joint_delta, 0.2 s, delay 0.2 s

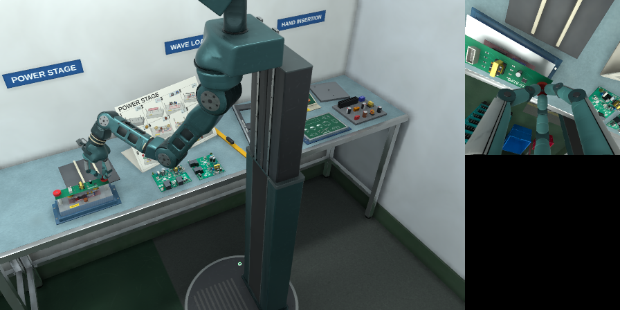R joints 50 29 82 30 -85 132, 439 -342 122, -1 0 -100, -100 -4 1, 9, tips 0 -13 153, 11 6 152, -11 6 152. Torso joints 741. Base. Camera 445 930 1145, -31 -72 -62, -91 41 -1

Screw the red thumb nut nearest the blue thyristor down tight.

R479473553395562689501t500501500i500500501m499501501 B500500500
